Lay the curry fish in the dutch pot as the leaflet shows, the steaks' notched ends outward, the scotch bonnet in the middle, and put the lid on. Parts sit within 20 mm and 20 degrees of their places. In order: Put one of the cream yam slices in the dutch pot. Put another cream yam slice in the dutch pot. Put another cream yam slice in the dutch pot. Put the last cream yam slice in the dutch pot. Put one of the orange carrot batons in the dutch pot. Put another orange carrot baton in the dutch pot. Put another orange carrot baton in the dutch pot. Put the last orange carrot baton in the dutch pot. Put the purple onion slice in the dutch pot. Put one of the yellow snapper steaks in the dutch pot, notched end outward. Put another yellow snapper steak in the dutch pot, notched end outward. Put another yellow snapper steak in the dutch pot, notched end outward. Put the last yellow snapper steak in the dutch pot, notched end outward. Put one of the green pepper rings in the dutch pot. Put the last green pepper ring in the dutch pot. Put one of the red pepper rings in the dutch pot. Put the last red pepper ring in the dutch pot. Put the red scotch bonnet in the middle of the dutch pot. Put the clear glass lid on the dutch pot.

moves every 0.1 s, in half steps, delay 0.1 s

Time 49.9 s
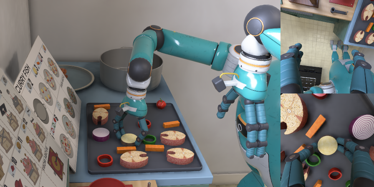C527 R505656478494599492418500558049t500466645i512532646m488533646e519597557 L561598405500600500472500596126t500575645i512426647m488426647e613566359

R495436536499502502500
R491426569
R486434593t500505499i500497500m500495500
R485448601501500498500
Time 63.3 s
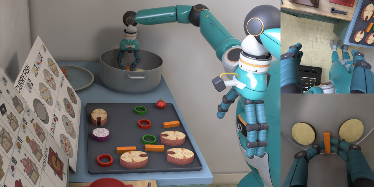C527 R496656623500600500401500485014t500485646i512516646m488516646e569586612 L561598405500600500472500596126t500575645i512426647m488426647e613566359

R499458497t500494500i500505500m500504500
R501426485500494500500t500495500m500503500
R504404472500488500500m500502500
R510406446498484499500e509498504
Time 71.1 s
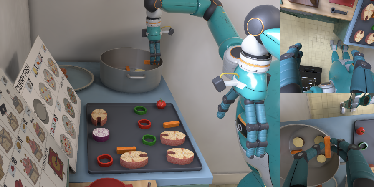C527 R523627583510599501513499401013t500485645i512515646m488515646e583579614 L561598405499600500472500596126t500575645i512426647m488426647e613566359

R500570590503498499500
R500588566
R500590539500498500500
R500576517
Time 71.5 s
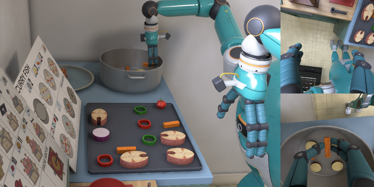C527 R523641602511599501514500401013t500485645i512515646m488515646e589578615 L561598405500600500472500596126t500575645i512426647m488426647e613566359

R500558504
R500542500
R501526498
R501514498
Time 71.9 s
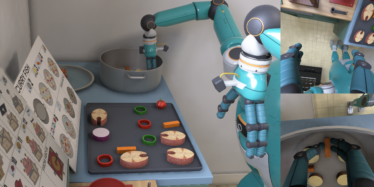C527 R522655605511599501514499401013t500485645i512515646m488515646e587579615 L561598405500600500472500596126t500575645i512426647m488426647e613566359

R500506500
hold
hold
Rt500503499i500498499m500498499
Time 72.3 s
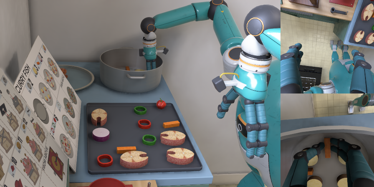C527 R522657604511599501514499401013t500485645i512515646m488515646e587579615 L561598405500600500472500596126t500575645i512426647m488426647e613566359

R500498500t500501500i500499500m500499500
Rt500499500i500501500m500501500
R500494500t500498500i500502500m500502500
R500476500502500501500t500497500i500504500m500504500
R499454497t500496500i500504500m500504500
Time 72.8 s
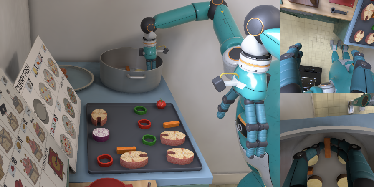C527 R522656604511599501514499401015t500484645i512516647m488516646e587579615 L561598405500600500472500596126t500575645i512426647m488426647e613566359

R497422484t500496500e510502502
R494400466e501504503
R489404438499500502500e485504501
R485422411t500499500
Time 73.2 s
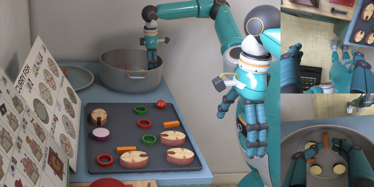C527 R522640601510600502515500401023t500480645i512520647m488520646e589579615 L561598405500600500472500596126t500575645i512426647m488426647e613566359

R481450392499498502500
R478472383499498502500
R478488376499500502500
R479498374499500502500
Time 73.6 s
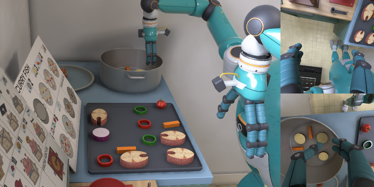C527 R519628579508600502516501401024t500479645i512520647m488520646e578580614 L561598405500600500472500596126t500575645i512426647m488426647e613566359

R480504377499498504500
R478506376499498504500
R478508376499498504500
R480510377499500504500e401524435
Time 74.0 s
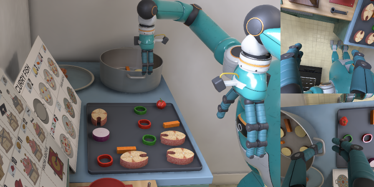C527 R515628552506600502516501401024t500479645i512520647m488520646e558586607 L561598405500600500472500596126t500575645i512426647m488426647e613566359

R480510377499500504500e408520427
R480508377499498504500e412518415
R480508377499498504500e420516407
R480508377499500504500e430512403
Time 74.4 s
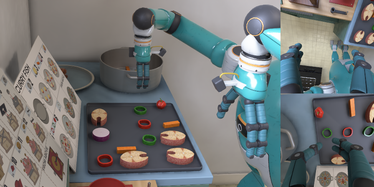C527 R511630525504600501517501401024t500479645i512520647m488520646e537591590 L561598405500600500472500596126t500575645i512426647m488426647e613566359

R481510380499500504500e445496402
R481512380499498504500e455488398
R480512377499498504500
R481518380499498504500
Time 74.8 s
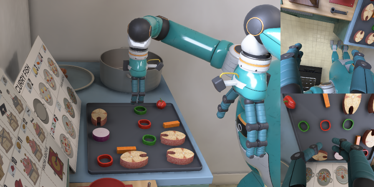C527 R507632498502600501518501402024t500479645i512520647m488520646e523591568 L561598405500600500472500596126t500575645i512426647m488426647e613566359

R481526381
R482534390499500504500
R487542416499500504500
R492542448e497514456
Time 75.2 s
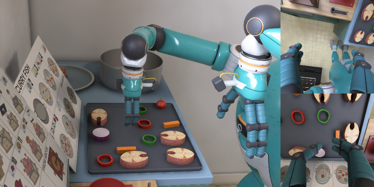C527 R503637473501600501518501402024t500479645i512520647m488520646e518594543 L561598405500600500472500596126t500575645i512426647m488426647e613566359

R496534477
R498522495
R500512500
R500504500
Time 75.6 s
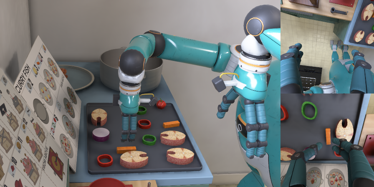C527 R502645465500600500518500402024t500479645i512520647m488520646e517597537 L561598405500600500472500596126t500575645i512426647m488426647e613566359

hold
hold
R500508500
R500516500
R500524500
